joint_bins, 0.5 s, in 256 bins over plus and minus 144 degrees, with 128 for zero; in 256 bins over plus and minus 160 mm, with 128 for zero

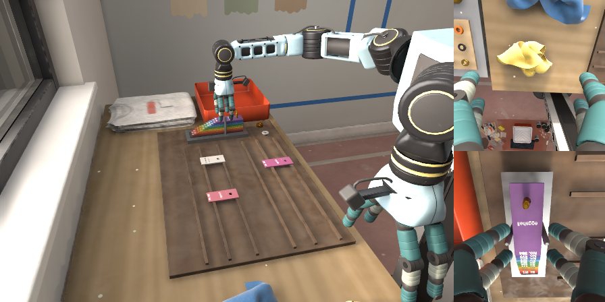R joints 54 77 -55 74 83 -87 -93, 451 -552 901, 0 0 -100, 3 100 0, 43, tips 19 -30 130, 19 30 131, -19 30 131, -19 -30 131. L joints 98 64 -78 114 -79 106 -38, 418 258 1072, 0 0 -100, 0 -100 0, 112, tips 19 66 131, 19 -66 131, -19 -66 131, -19 66 131. Torso joints 690. Base. Camera 704 509 1434, -20 -82 -54, -97 25 -1

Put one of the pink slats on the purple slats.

124 136 128 151 132 130 144 100 128 128 128 128 128 128 128 128 128 128 128 128 128 128 128 128 128 128 128 255 128 128 128 128 128 128 128 128 128 128 128 128 128 128 128 128
